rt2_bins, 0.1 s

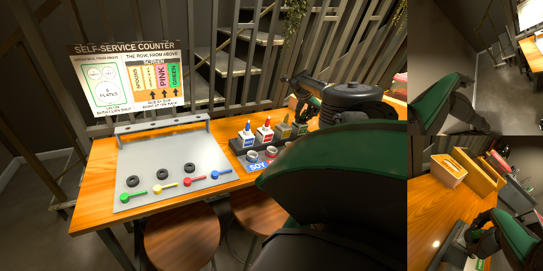R 237 -876 113, -1 -1 -100, -43 -90 2, 33, tips 15 21 124, 24 69 125, 6 69 125, -10 42 56, -22 42 51. L 326 375 537, 0 0 -100, -100 0 0, 96, tips 15 12 123, 21 -106 124, 4 -106 125, -13 -107 122, -28 -104 102. Base. Head -45 36. Camera 67 -62 525, 57 -57 -59, -71 -71 1

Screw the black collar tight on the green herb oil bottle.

0 128 128 128 128 128 128 207 127 124 130 128 130 129 128 130 129 128 129 127 128 128 128 128 128 128 128 128 128 0 128 128 128 128 128 128 128 128 128 128 128 128 128 128 128 128 128 128 128 128
